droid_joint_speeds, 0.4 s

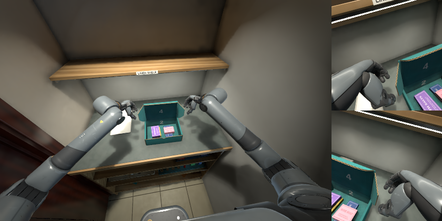R joints 19 44 -18 109 43 -64 43, 620 -216 1036, 3 37 -93, 100 -3 2, 41, tips 16 18 124, 26 77 125, 6 75 125, -15 76 121. L joints 28 42 -34 110 33 -65 59, 621 117 1037, 4 -36 -93, -100 -3 -3, 43, tips 17 -17 123, 26 -77 124, 6 -76 125, -15 -77 121. Torso joints 766. Base. Camera 132 -11 1524, 71 -9 -70, -13 -99 0

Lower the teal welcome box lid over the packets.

[0.12, 0.04, -0.04, -0.12, 0.14, -0.04, -0.19, 0.46, 0.000, -0.008, 0.000, 0.000, 0.007, -0.001, 0.000, 0.008, 0.000, -0.001, 0.008, 0.000, 0.10, 0.04, -0.01, -0.09, 0.17, 0.00, -0.21, 0.45, 0.000, 0.006, 0.000, 0.000, -0.007, 0.001, 0.000, -0.007, 0.000, -0.001, -0.006, 0.000, 0.000, 0.000, 0.000, 0.000]
